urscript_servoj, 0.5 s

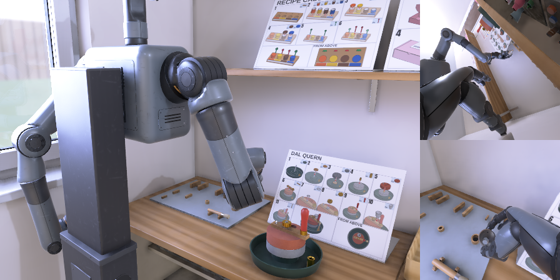R joints 3 25 -38 105 18 -50 43, 494 -50 109, -10 40 -91, 99 13 -5, 20, tips 16 20 124, 25 68 125, 6 45 64, -13 42 57. L joints -53 13 -20 63 -10 104 -91, 91 266 114, 88 34 32, -28 93 -22, 96, tips 17 13 122, 29 -106 123, 6 -107 125, -18 -107 121. Torso joints 851. Base. Camera -547 -792 614, 73 64 -23, 66 -75 0
servoj([0.0449, 0.4327, -0.6631, 1.8239, 0.3219, -0.8698, 0.7527]) # right
rq_move(202) # right
set_thumb([0.016, 0.020, 0.124]) # right
set_index([0.025, 0.068, 0.125]) # right
set_middle([0.006, 0.045, 0.064]) # right
set_ring([-0.013, 0.042, 0.057]) # right
servoj([-0.9217, 0.2318, -0.3450, 1.0931, -0.1660, 1.8081, -1.5807]) # left
rq_move(0) # left
set_thumb([0.017, 0.013, 0.122]) # left
set_index([0.029, -0.106, 0.123]) # left
set_middle([0.006, -0.107, 0.125]) # left
set_ring([-0.018, -0.107, 0.121]) # left
set_torso([0.851])
set_base([0.000, 0.000, 0.0000])

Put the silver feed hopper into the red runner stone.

servoj([0.0596, 0.8853, -0.5579, 1.9760, 1.0732, -0.8492, 0.2094]) # right
rq_move(243) # right
set_thumb([0.018, 0.030, 0.121]) # right
set_index([0.024, 0.057, 0.122]) # right
set_middle([0.006, 0.045, 0.063]) # right
set_ring([-0.013, 0.042, 0.056]) # right
servoj([-0.9220, 0.2317, -0.3450, 1.0941, -0.1659, 1.8067, -1.5802]) # left
set_index([0.029, -0.106, 0.124]) # left
set_base([0.000, 0.000, 0.0001])
